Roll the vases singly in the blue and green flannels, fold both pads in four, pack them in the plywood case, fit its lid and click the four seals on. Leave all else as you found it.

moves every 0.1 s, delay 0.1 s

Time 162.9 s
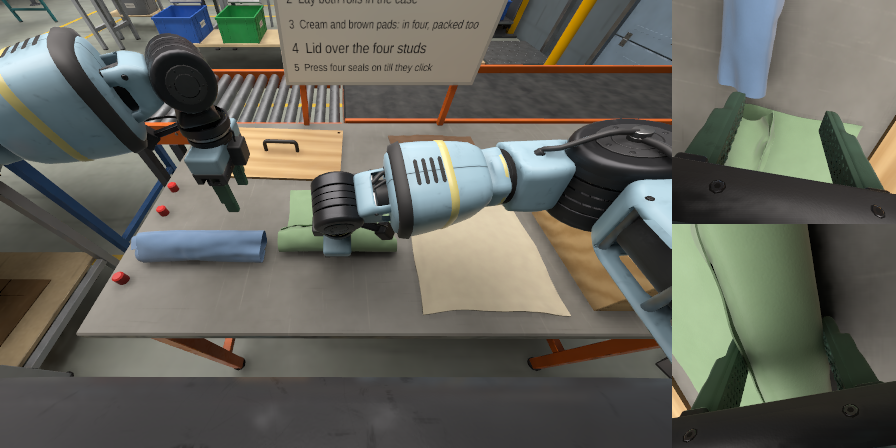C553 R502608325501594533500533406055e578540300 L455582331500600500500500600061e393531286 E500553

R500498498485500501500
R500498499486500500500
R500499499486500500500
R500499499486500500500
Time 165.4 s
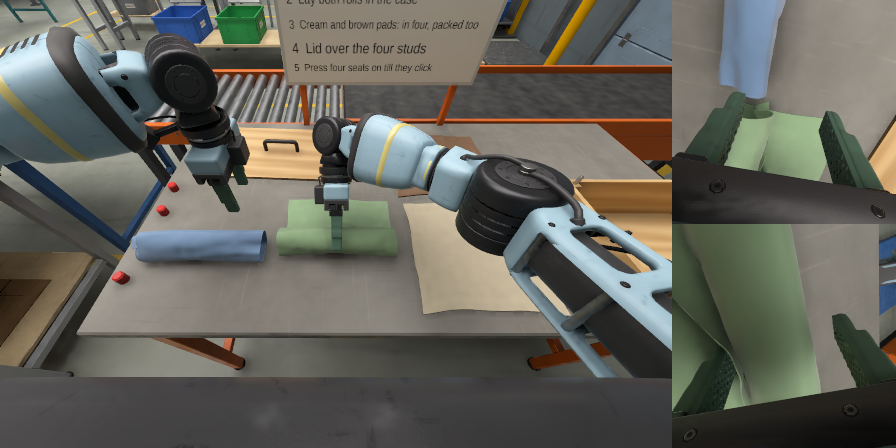C553 R502606322500581441500441419076e556551300 L455581331500600500500500600061e393532287 E500553

R501500501506500500504
R501499502509500500500
R501500501511500500504e518492502
R500500501513500500500
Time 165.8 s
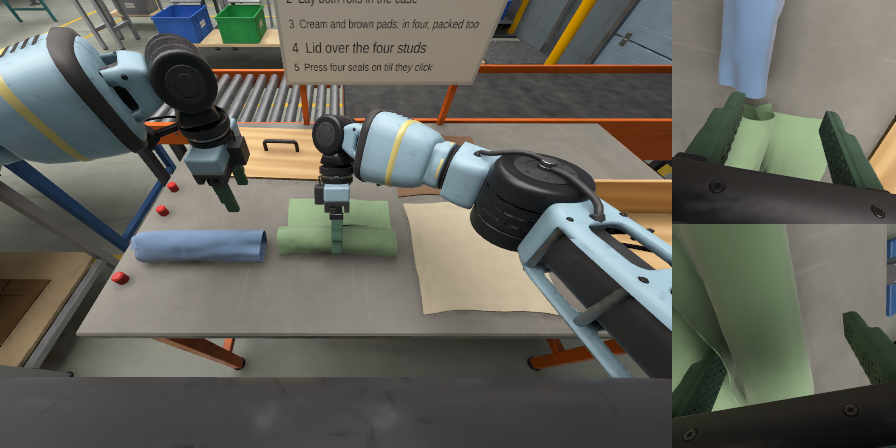C553 R502606321500586448500448414091e561550300 L455582331500600500500500600061e393531286 E500553

R500501502515500500504
R500501502516500500500
R500500502516500500500e516488501
R500499501516500500500
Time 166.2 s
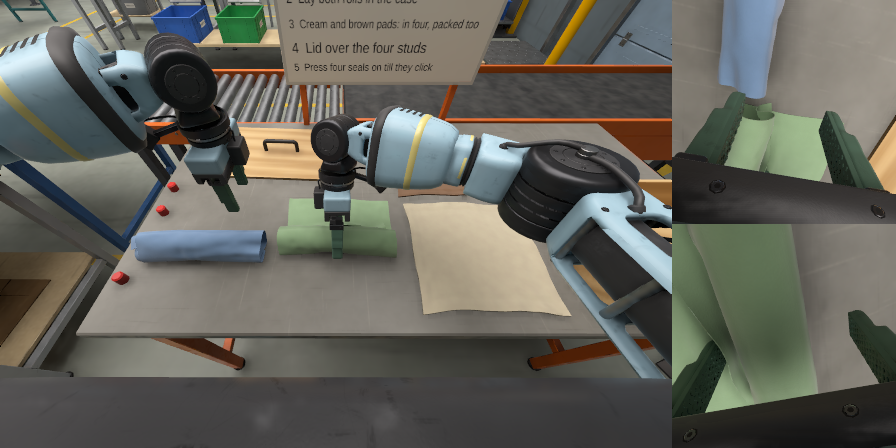C553 R502606322500596472500472404099e571544301 L455581331500600500500500600061e393531286 E500553

R500499500516500500500
R500500499516500500500
R500502499516500500500
R500502499515500500500
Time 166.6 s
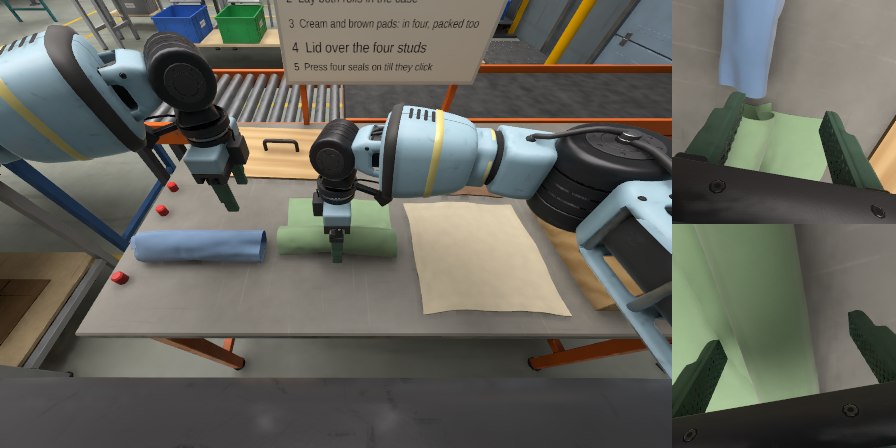C553 R502605322500600494500494400099e575541301 L455581331500600500500500600061e393531286 E500553

R500502500515500499500
R500502501516500499500
R501501501516499500495e501492500
R501501501516499500500
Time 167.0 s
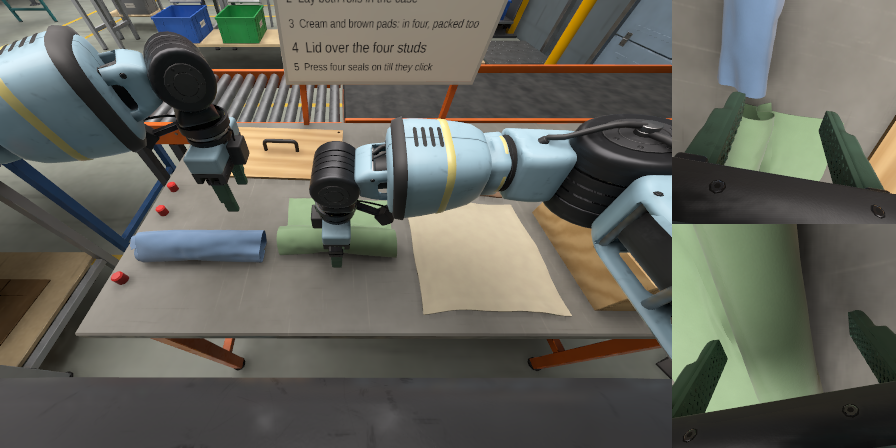C553 R502606322501598517500517402099e578539300 L455581331500600500500500600061e393531286 E500553

R500501501516500500494
R500502501516500500495
R500501501516500500496
R500501500513500500500
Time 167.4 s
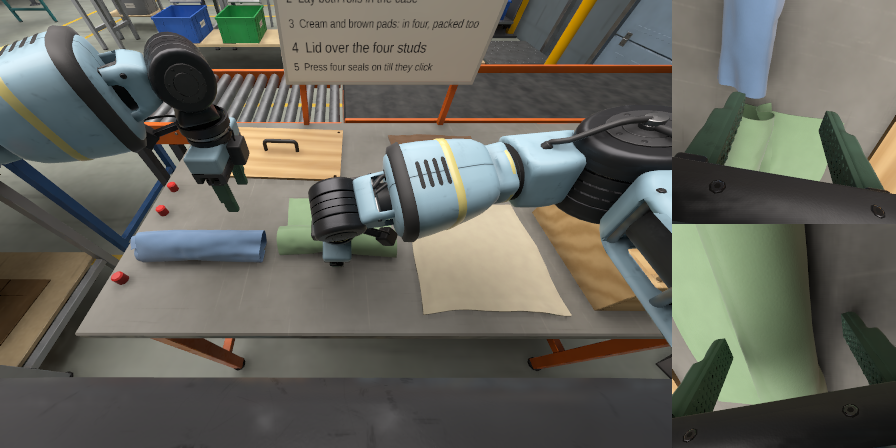C553 R502607323500591541500541409089e578537300 L455581331500600500500500600061e393531286 E500553

R500501500509500499494
R500503502505500499500
R500504504502500500494
R500505505
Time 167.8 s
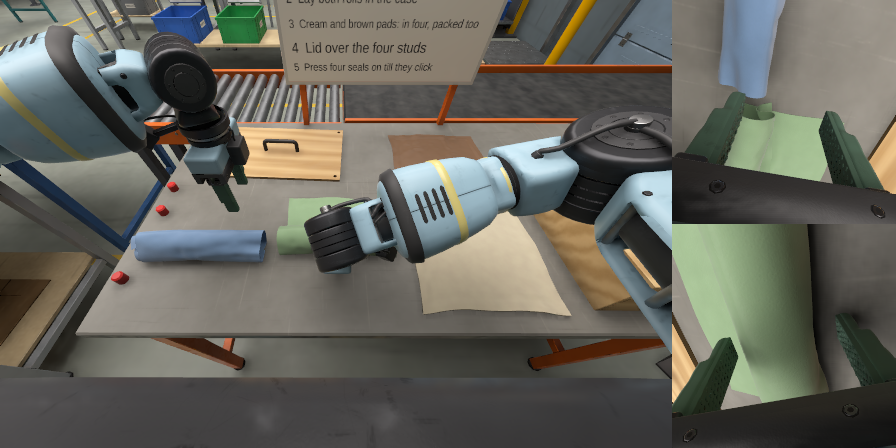C553 R502607323500584554500554416080e576537301 L455581331500600500500500600061e393531287 E500553

R500504505500500500494
R500505505
R500503502501500500494
hold
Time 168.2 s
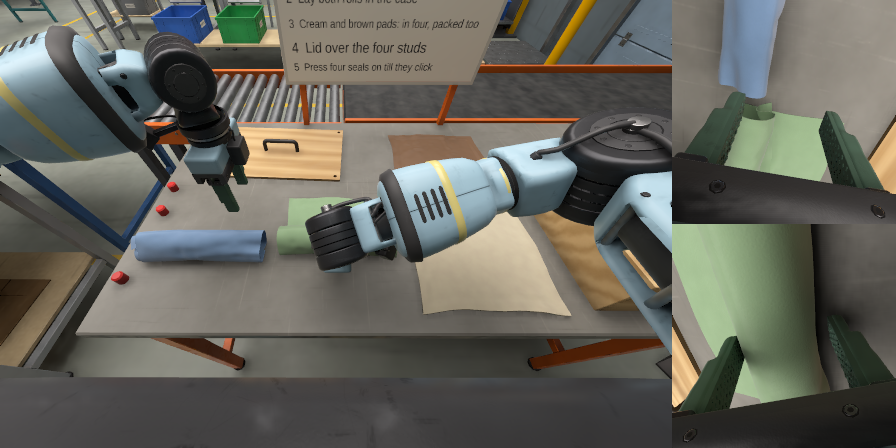C553 R502607323500584554501554416068e576538301 L455581331500600500500500600061e393531286 E500553

R500502501500500500494
hold
R500501500500500500494
hold
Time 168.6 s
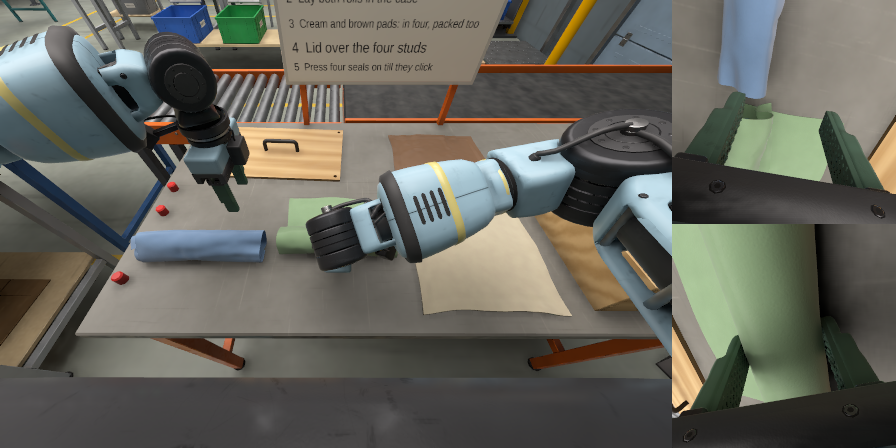C553 R503608324500584554501554416056e576538301 L455581331500600500500500600061e393531286 E500553

R500501499500500500494
hold
hold
hold
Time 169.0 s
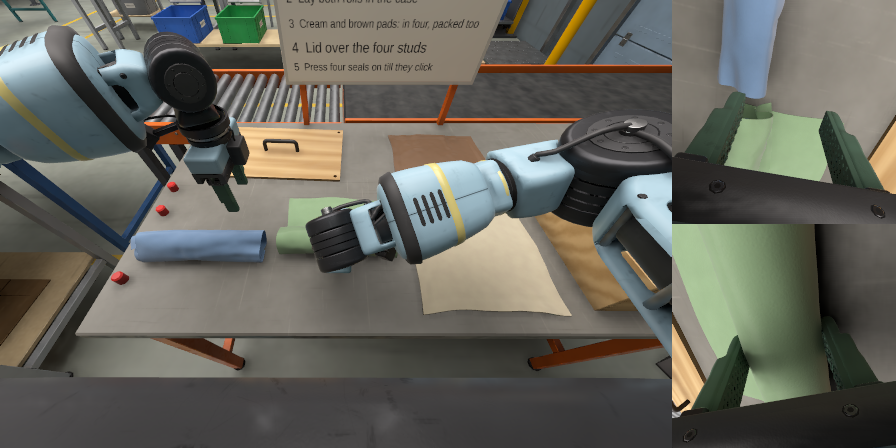C553 R502608324500583555500555417055e576538301 L455581331500600500500500600061e393531286 E500553

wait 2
R500500499496500500500
R500499499492500500500
R500497500489501500500e502493500
R500497500487501500500
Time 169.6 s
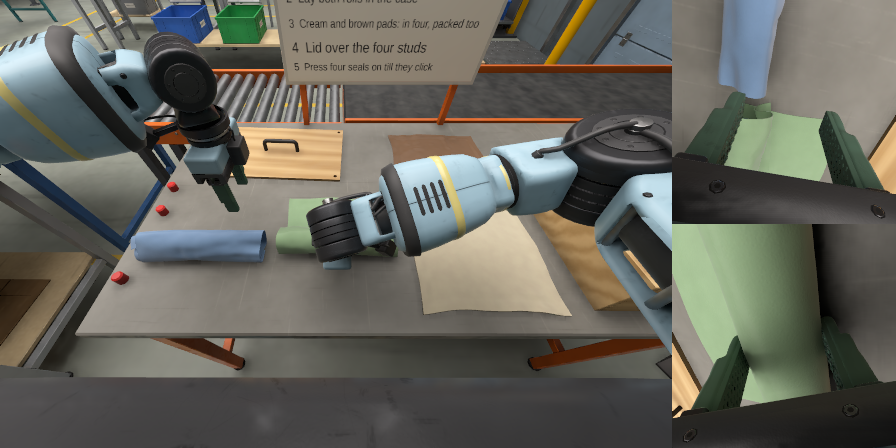C553 R503608324500588548500548412055e577538301 L455581331500600500500500600061e393531286 E500553

R499497499486500501500
R499498499485500501500
R500498499485500500500
R500498499486500500500
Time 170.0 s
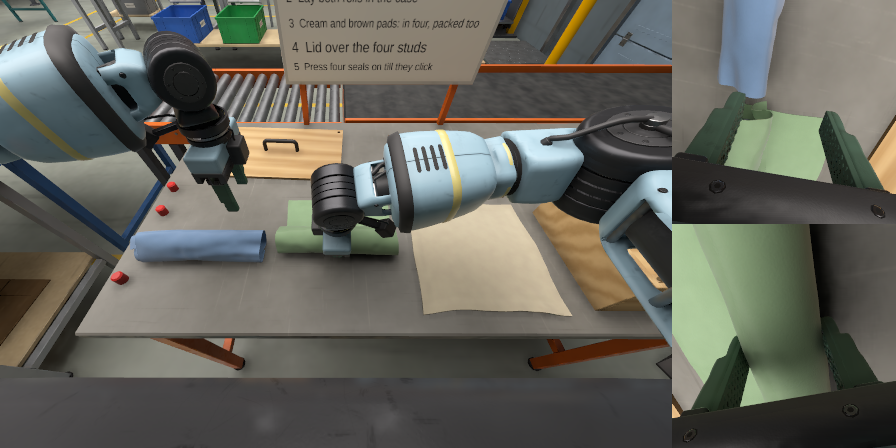C553 R502607323500596528500528404055e578537300 L455581331500600500500500600061e393531286 E500553

R500498499486500500500
R500499499485500500500
R500499499485500500500
R499499499486500501500
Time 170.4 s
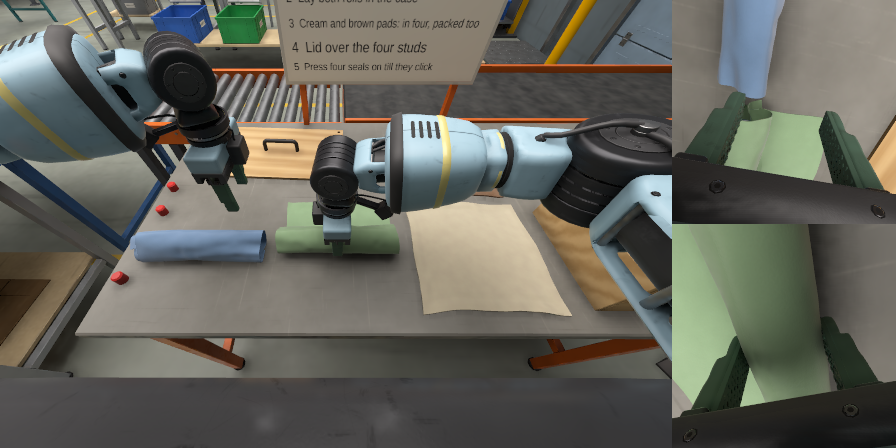C553 R502607323500600503500503400055e576540301 L455581331500600500500500600061e393531286 E500553

R500499499486500500500
R500499500486500500500
R500499500486500500500e489504500
R500499499485500500500
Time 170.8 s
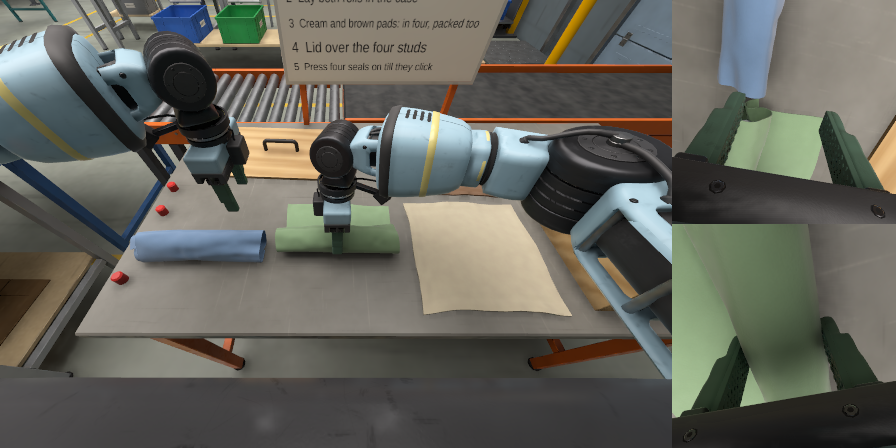C553 R502607323500599483500483401055e573542301 L455581331500600500500500600061e393531286 E500553

R500498499486501500500
R500499499486500500500
R500499500486500500500
R500500499486500500500
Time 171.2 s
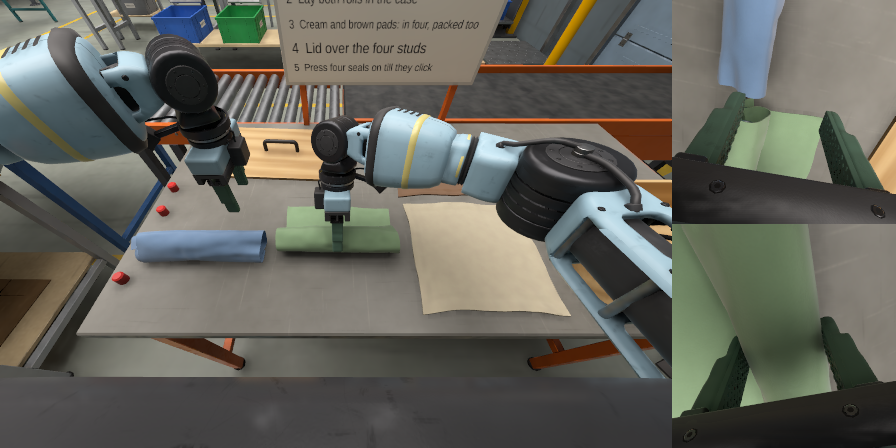C553 R502607323500591459500459409055e565547301 L455582331500600500500500600061e393532286 E500553

R500501499487500500500
R500501500488500500500
R500501500491500500500
R500500499494500500500
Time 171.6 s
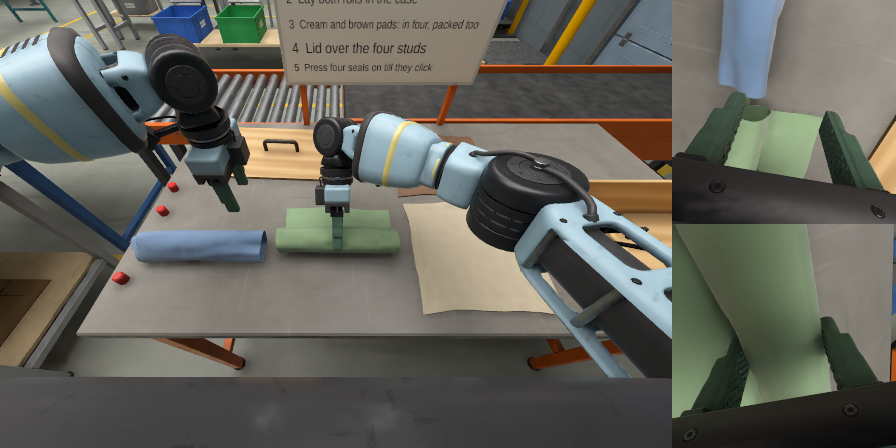C553 R502607322500583445500445417055e559550300 L455582331500600500500500600061e393531286 E500553

R500500500497500500500
R500500500
hold
hold
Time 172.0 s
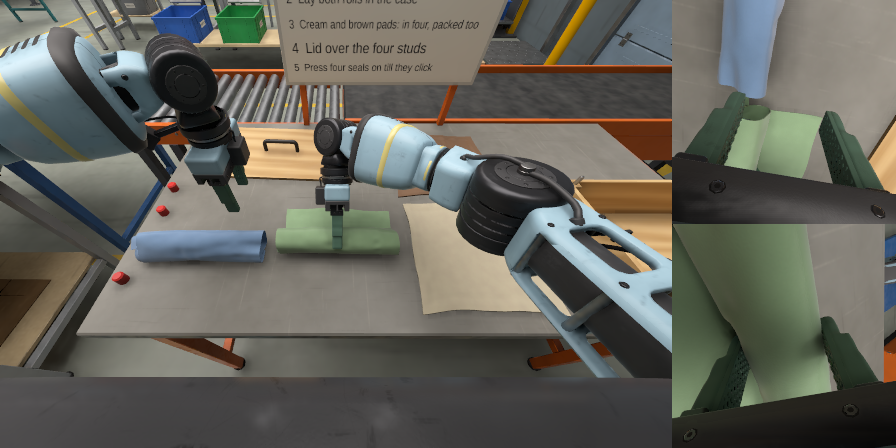C553 R502608322500581441500441419055e556551299 L455582331500600500500500600061e393531286 E500553

hold
R500499499500500500510
R500499498500500500522
R500498497
R501499497500500499514
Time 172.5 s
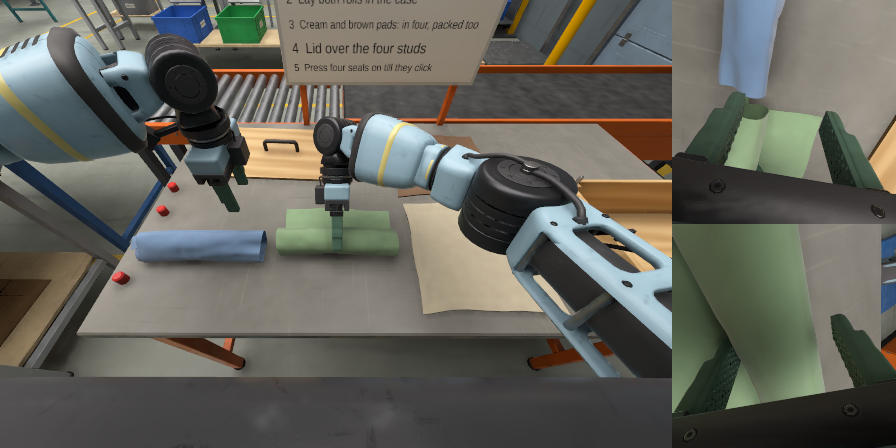C553 R502607322500581442500442419077e556551300 L455582331500600500500500600061e393532287 E500553

R501498500502500499500
R501499502505501500504
R500498502509501500500e516490503
R500500501512500500504
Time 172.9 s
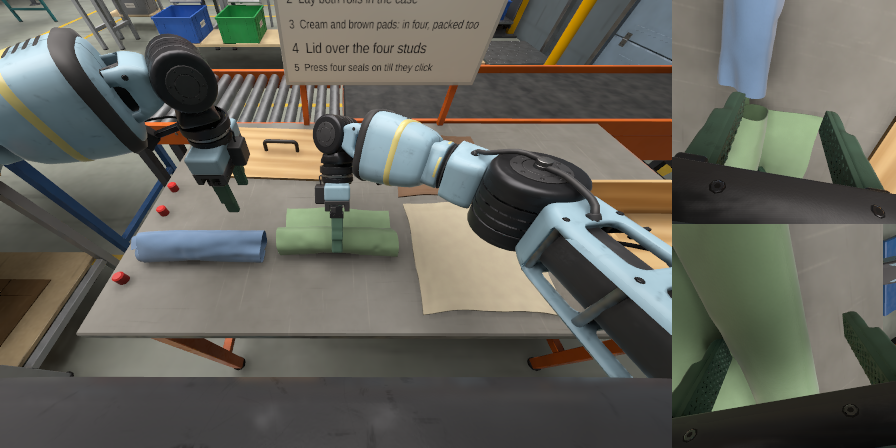C553 R502605321500584446500446416091e559550300 L455582331500600500500500600061e393531286 E500553

R500501501514499500500
R501500502515500500505
R500500502515500500500
R500500502516500500500
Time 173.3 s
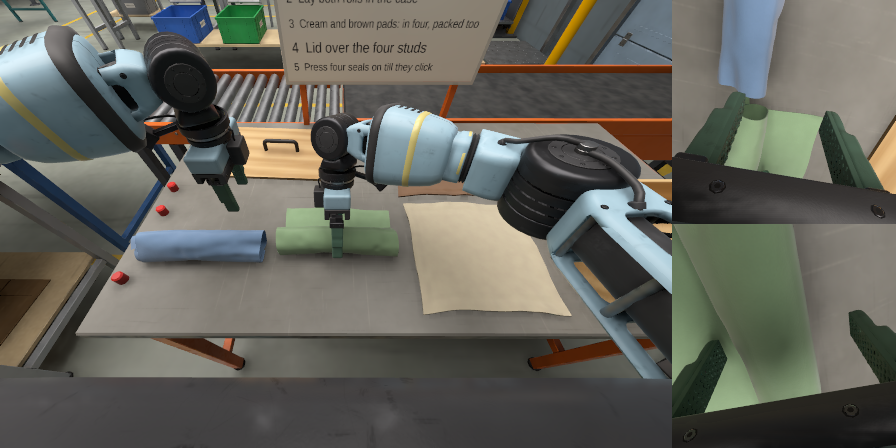C553 R502605322500594466500466406100e567545301 L455581331500600500500500600061e393531286 E500553

R500500500516500500500
R500500500516500500500e512488500
R500501499516500500500
R500501499516500500500
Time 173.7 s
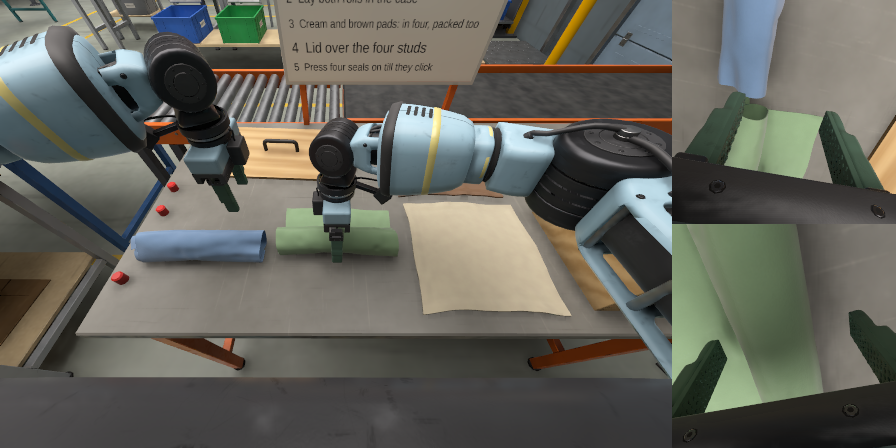C553 R502605322500600490500490400100e574541301 L455581331500600500500500600061e393531286 E500553

R500502499516500500500
R501502500516500500497
R500502501515500499500
R500502501515500499497
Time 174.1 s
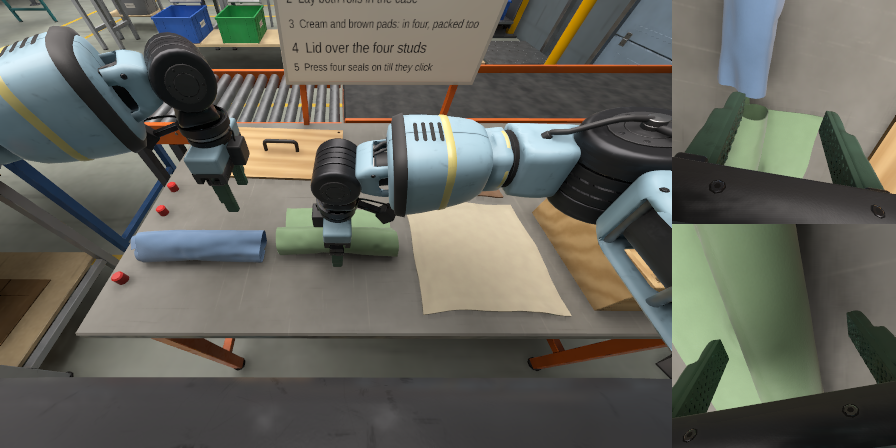C553 R502606322500599515500515401097e577537301 L455581331500600500500500600061e393531286 E500553

R500501501516499500500e500492500
R501501501516499500495
R500501501516500500500
R500501501515500500500
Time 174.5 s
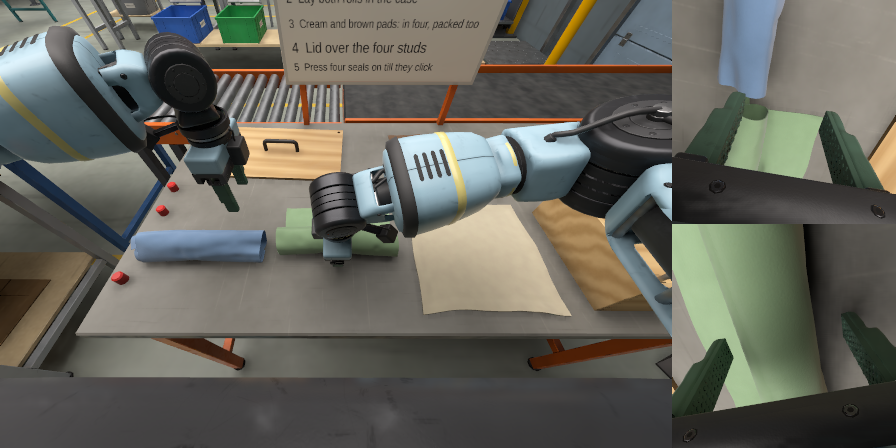C553 R503607322500592538500538408089e577535301 L455581331500600500500500600061e393531286 E500553

R500501501513500500500
R500501501510500500494
R500503502
R500504503502500500494
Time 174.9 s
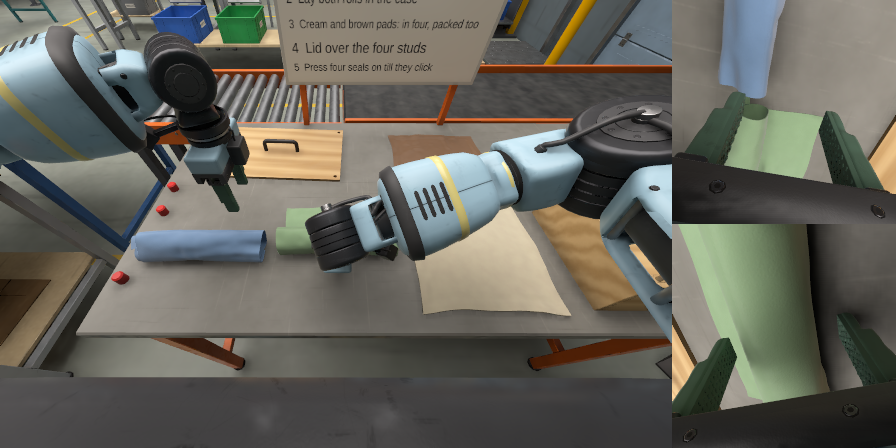C553 R502607323500584554500554416082e576535301 L455581331500600500500500600061e393531287 E500553

R500506504
R500505504500500500494
hold
R500504503501501500494
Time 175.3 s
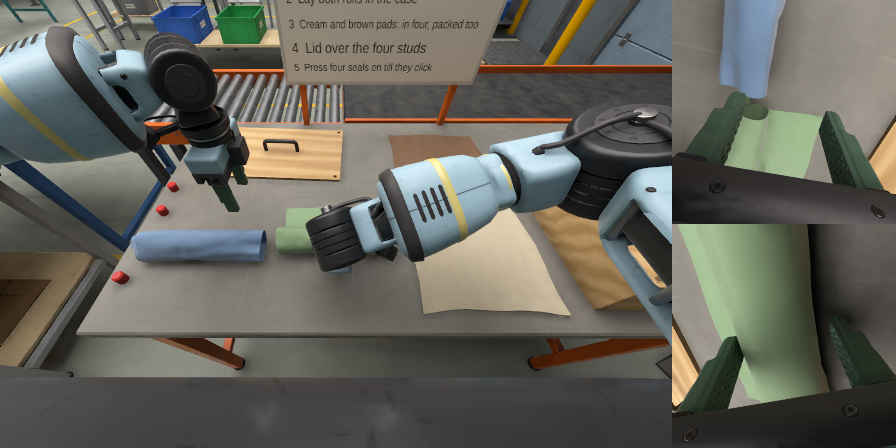C553 R502607323500584554500554416070e575536301 L455581331500600500500500600061e393531287 E500553

hold
R500502502501500500494
hold
R499501501500500500494
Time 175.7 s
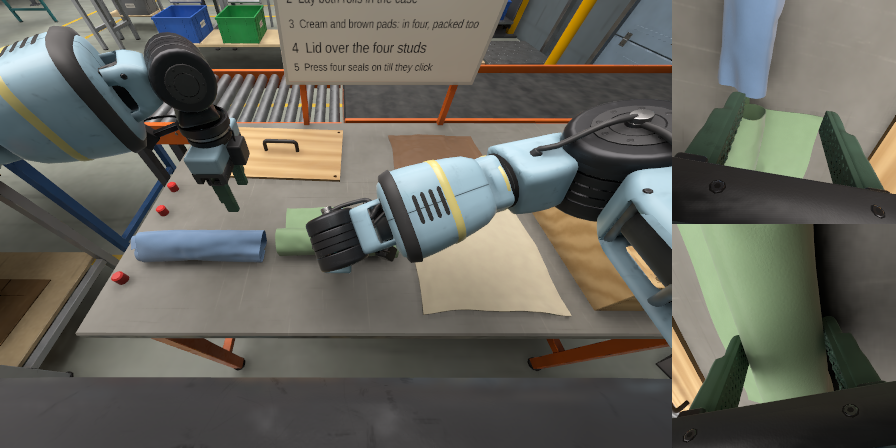C553 R503608324500584554500554416058e575536301 L455581331500600500500500600061e393531286 E500553

hold
hold
hold
R500501500500500500494
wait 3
R500500500497500500500
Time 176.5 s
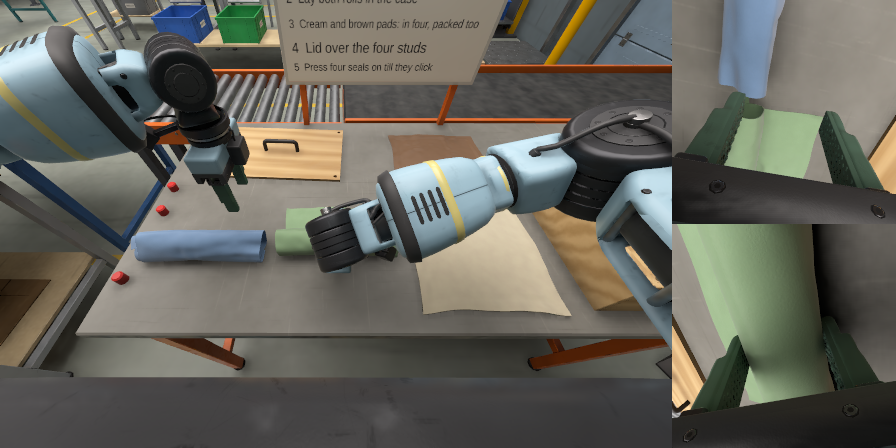C553 R502608324500584555500555416056e575536301 L455581331500600500500500600061e393531286 E500553

R500498499493500500500
R500497499489500500500
R500497500486500500500e504494499
R500497500485500500500
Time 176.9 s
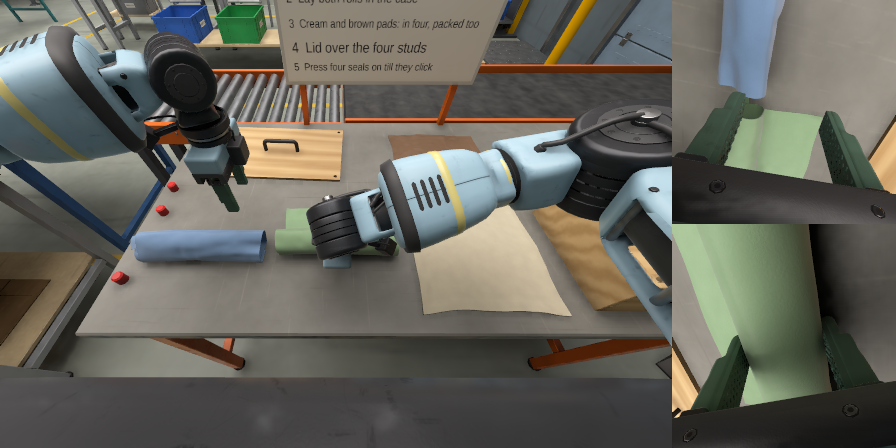C553 R503608324500589546500546411056e576536301 L455581331500600500500500600061e393531286 E500553

R499498499486500501500
R499499498486500501500
R500497499485500500500
R500498499485500500500
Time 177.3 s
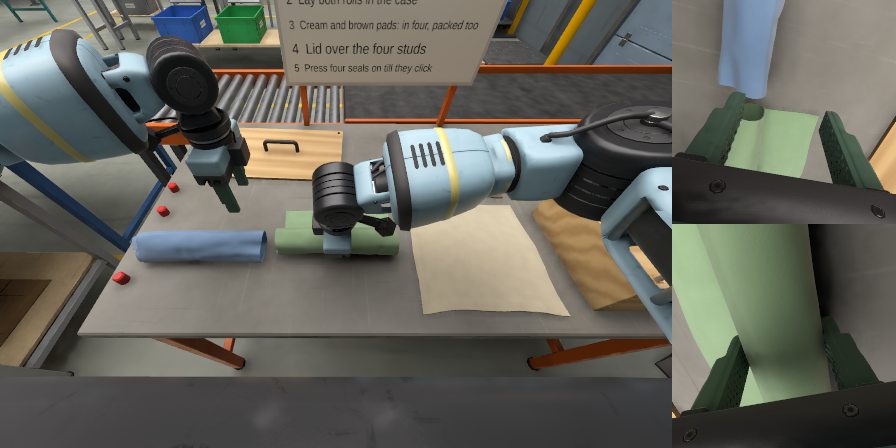C553 R502608324500597525500525403056e577536301 L455582331500600500500500600061e393532286 E500553

R499499499486500500500
R500499499486500500500
R500498499486500500500
R500499499486500500500
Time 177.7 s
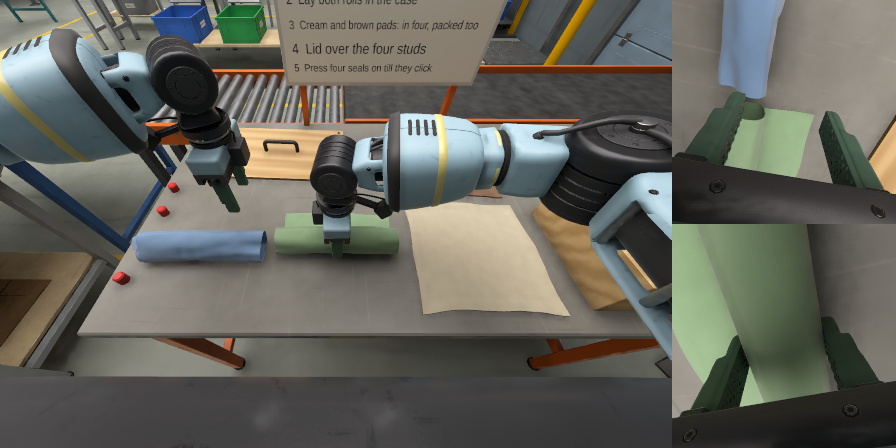C553 R502608323500600503500503400056e576539301 L455582331500600500500500600061e393532286 E500553

R500499499485500500500
R500499500485501500500
R500499500486501500500
R500499499486500500500
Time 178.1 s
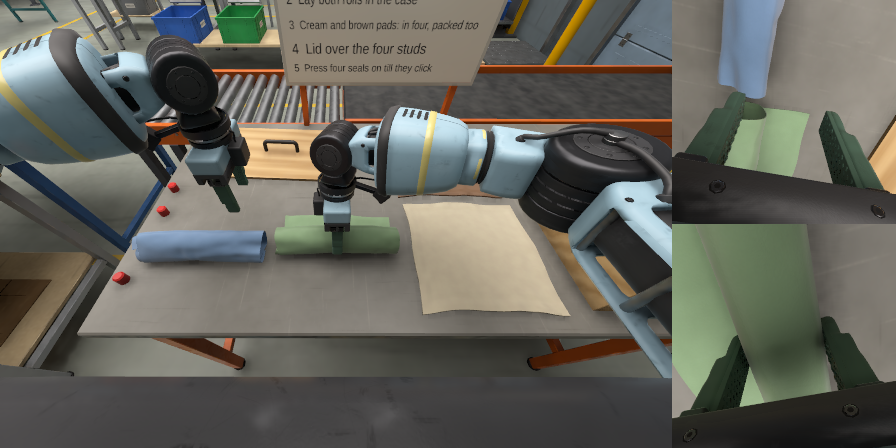C553 R502607323500598480500480402056e572542301 L455582331500600500500500600061e393532286 E500553

R500498499486500500500e485506501
R500499499486500500500
R500500500486500500500
R500500500487500500500
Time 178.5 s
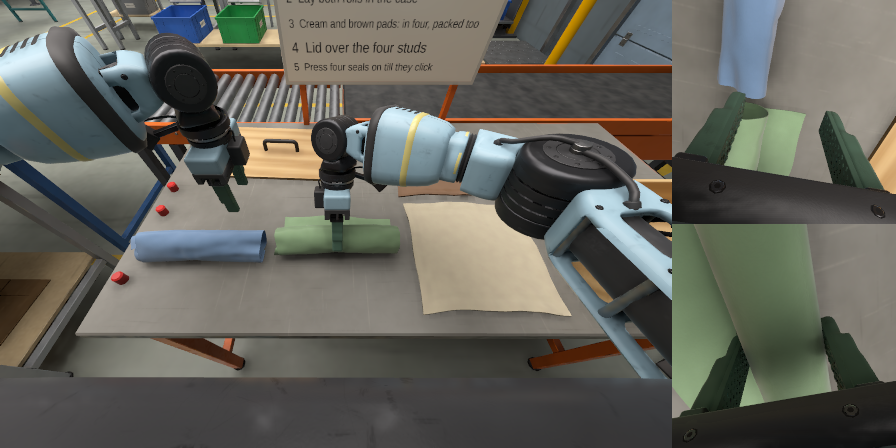C553 R503606322500591459500459409056e565545301 L455581331499600500500500600061e393531286 E500553

R500501499488500500500
R500501499491500500504
R500501500494500500500
hold
